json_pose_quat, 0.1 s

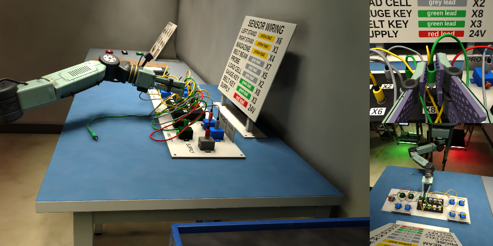R 949 -59 113, 97 -4 -22, -4 -100 0, 12. Base. Camera 715 -1257 397, 21 92 -32, 98 -19 9
{"arm": {"position": [0.949, -0.059, 0.113], "rotation": [0.014, 0.780, -0.016, 0.625], "gripper": 0.012}, "base": [0.000, 0.000, 0.000]}

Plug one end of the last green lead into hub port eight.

{"arm": {"position": [0.952, -0.059, 0.104], "rotation": [-0.001, 0.771, -0.002, 0.637], "gripper": 0.000}}
